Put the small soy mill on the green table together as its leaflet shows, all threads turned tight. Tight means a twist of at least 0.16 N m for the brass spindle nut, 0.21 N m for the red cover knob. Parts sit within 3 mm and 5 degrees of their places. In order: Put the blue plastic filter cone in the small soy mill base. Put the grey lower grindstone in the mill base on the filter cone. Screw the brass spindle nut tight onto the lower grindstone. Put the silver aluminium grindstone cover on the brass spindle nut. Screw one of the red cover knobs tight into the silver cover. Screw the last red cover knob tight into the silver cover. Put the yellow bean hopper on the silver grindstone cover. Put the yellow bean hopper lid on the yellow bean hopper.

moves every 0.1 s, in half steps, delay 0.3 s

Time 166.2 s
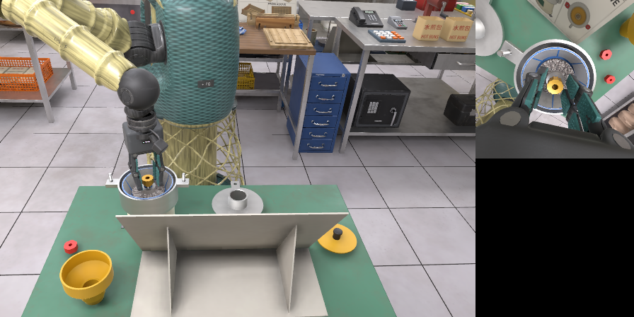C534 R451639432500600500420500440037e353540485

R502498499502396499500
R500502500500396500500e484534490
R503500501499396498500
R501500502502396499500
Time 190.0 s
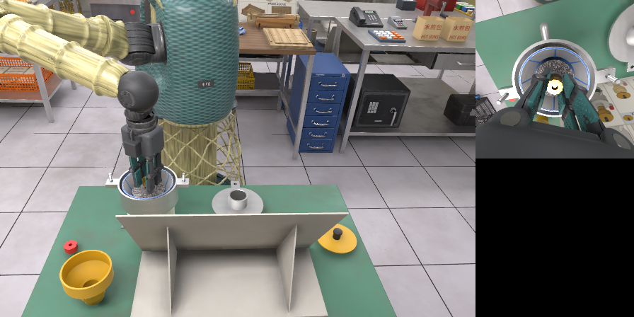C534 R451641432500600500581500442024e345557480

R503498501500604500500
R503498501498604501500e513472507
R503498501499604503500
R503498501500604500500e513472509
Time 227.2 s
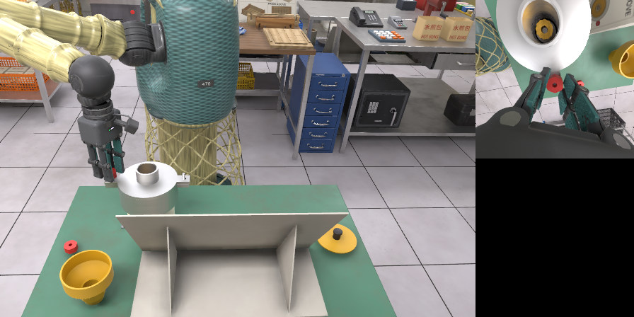C534 R429633430500600500443500418027e329558493

R503500501500604500500
R503500501500604500500e510478505
R503500501499604503500e510478505
R503500501499604503500
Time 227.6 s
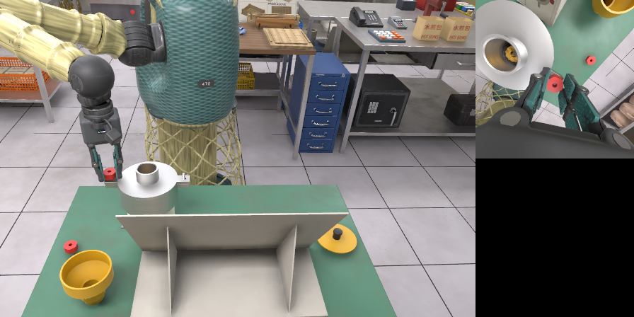C534 R429633430500600500401500483027e330554495

R503500501500604500500e514472506
R503500501500604500500e513472507
R503500501500604500500e514470506
R501500502500606500500e517468507
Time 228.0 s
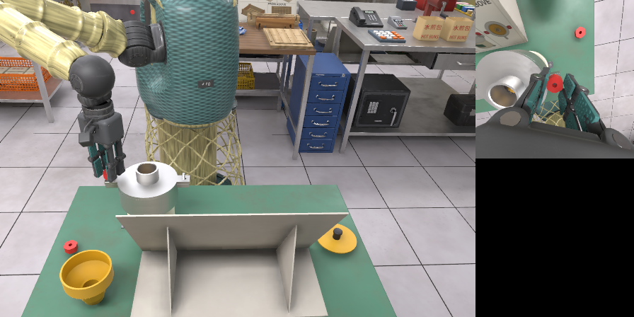C534 R429633430500600500418500558027e333548496

R501500502501606502500e519466509
R501500502501580502500
R501498502501538502500
hold
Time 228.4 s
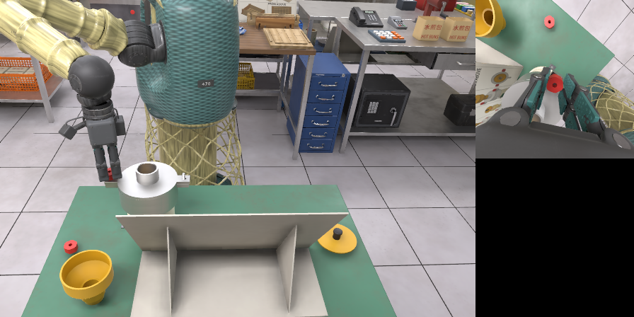C534 R429633430500600500484500599027e336541498

R501498502500500500500
hold
hold
R501498502500500500510
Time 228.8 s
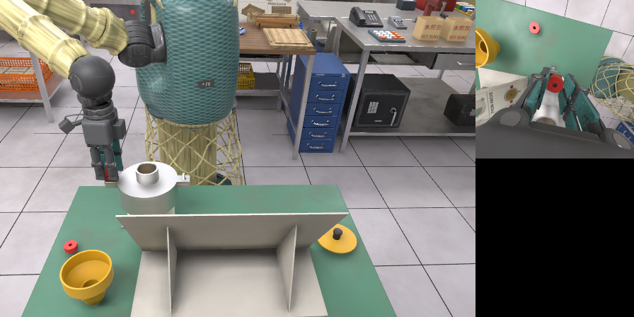C534 R430633430500600500501500600027e338539498

R501498502500500500509
hold
hold
R502500499500476500500e494512495
R502500499500434500500e487526491
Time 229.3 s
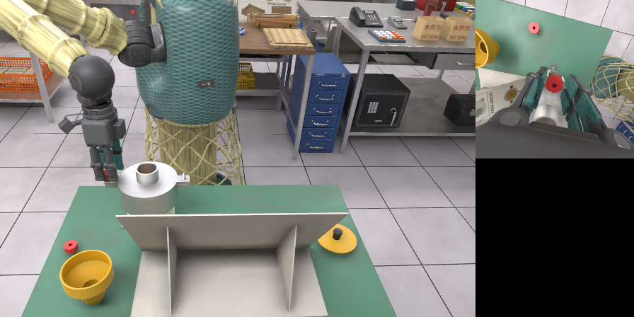C534 R429633431500600500501500600036e337539499

R500500500500404500500e482534491
R500498500500396500500e482536491
R503500501500396500500
R503500501500396500500e485530492
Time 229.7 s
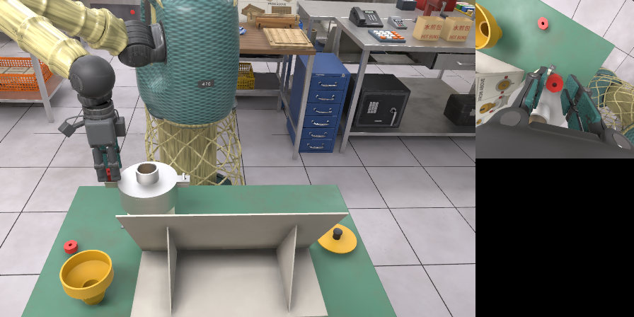C534 R429633430500600500460500592036e335544497

R501500502500396500500
R500500500502396499500e489530491
R500500500502394499500
R502500499500396500500e491526492
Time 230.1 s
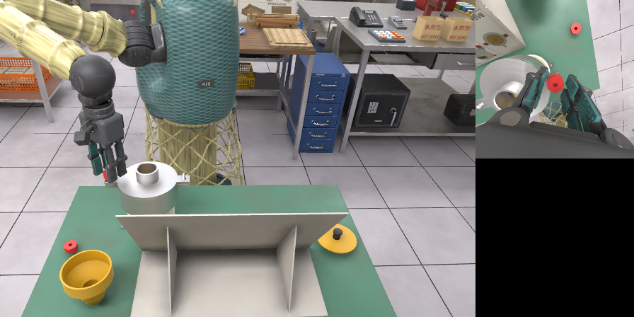C534 R430633431500600500407500537036e332550496

R503498501500396500500
R501500502500396500500e492524494
R500500500500394500500
R500500500500396500500e494522494
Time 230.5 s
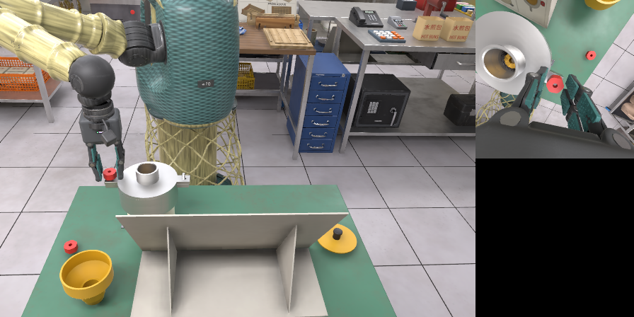C534 R430633430500600500408500460036e330555494

R503498501500396500500
R503500501500396500500e496520495
R502500499500396500500
R500500500502396499500e496518495
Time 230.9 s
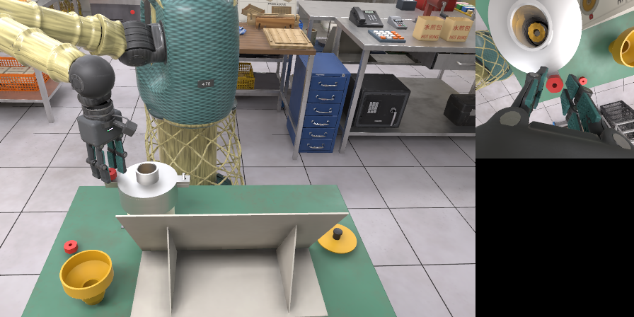C534 R429633430500600500464500407036e328560493

R501498502502394499500
R501500502500394500500e496516495
R503500501500396500500
R500500500500396500500e497516497
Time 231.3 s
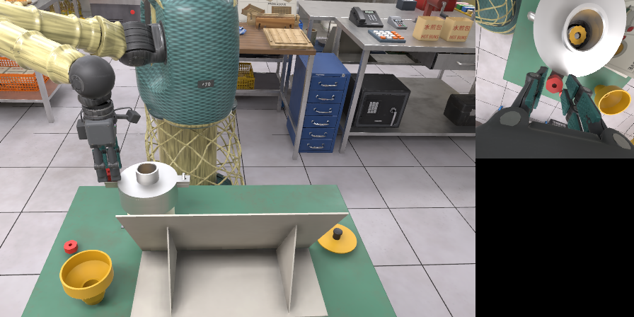C534 R429633430500600501541500409036e327563492

R500500500500396500500
R501500502500396500500
R503498501502396499500e498516494
R502498499502396499500
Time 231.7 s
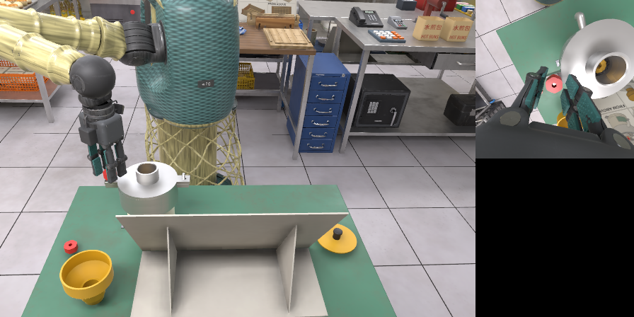C534 R429633430500600500593500464036e327567491

R500502500500406500500
R501500502500444500500
R503498501500480500500
R502498499
